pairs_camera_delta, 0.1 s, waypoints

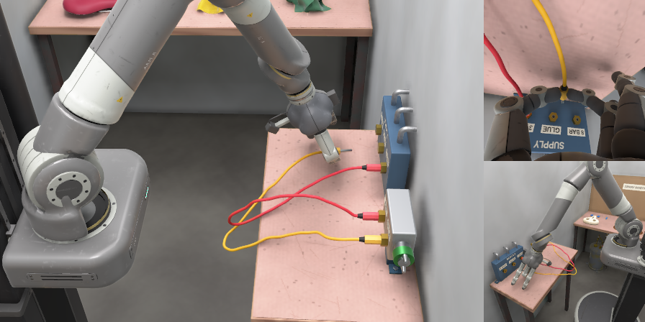R 204 -23 1428, 43 65 62, -14 -63 76, 8, tips 0 -18 158, 30 94 176, 0 14 160, -30 103 173. Camera 969, -4 -76 -65

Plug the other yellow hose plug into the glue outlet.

position x=+21 y=-2 z=-3 rotation rx=+1.8 ry=+11.2 rz=+2.4 grip=-8 thumb thumb_x=+0 thumb_y=+17 thumb_z=-10 index index_x=+0 index_y=+0 index_z=+0 middle middle_x=+0 middle_y=-27 middle_z=-18 ring ring_x=+0 ring_y=+4 ring_z=-2
